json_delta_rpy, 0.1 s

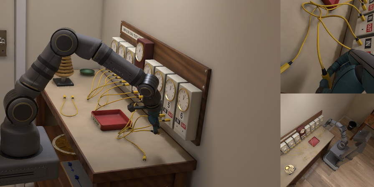R 534 -88 99, 18 -36 -91, 44 86 -25, 0, tips 16 30 89, 15 47 91, 5 38 53. Base. Camera -147 -1386 760, 39 86 -33, 92 -39 9

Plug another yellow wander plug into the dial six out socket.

{"arm": {"position": {"x": 9.4, "y": -1.1, "z": -0.1}, "rotation": {"roll": 3.0, "pitch": -2.7, "yaw": 6.8}}}
